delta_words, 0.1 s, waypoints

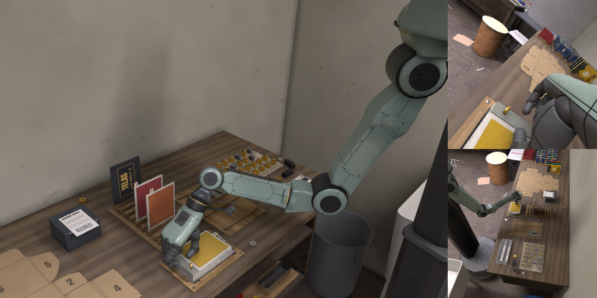R -94 862 878, -3 100 -3, -69 -4 -72, 16, tips 23 31 129, 23 80 131, 8 53 84, -13 49 75. Base. Camera 899, 2 48 88, 100 -3 0

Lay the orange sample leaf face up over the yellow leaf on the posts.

R right 0 tipaway 0 open 1t500500500i500502500m500501504r500500503 B500500501
